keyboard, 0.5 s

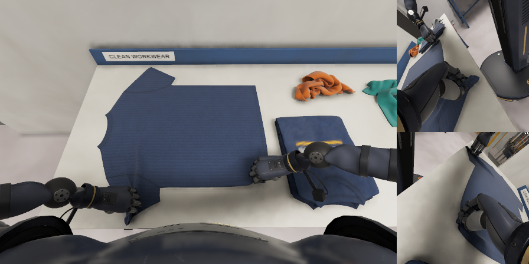R 222 655 177, 0 100 0, -100 0 0, 0, tips 15 49 120, 21 59 125, 4 56 124, -12 52 122, -28 54 109. L -231 656 80, 6 100 0, -100 6 0, 2, tips 16 -44 122, 21 -60 124, 4 -61 124, -13 -58 121, -28 -59 109. Base. Head 0 60. Camera 1470, 0 87 50, 100 0 0

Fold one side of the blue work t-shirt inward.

R> d4 r14 w3 L> a1 r28 w6 x2
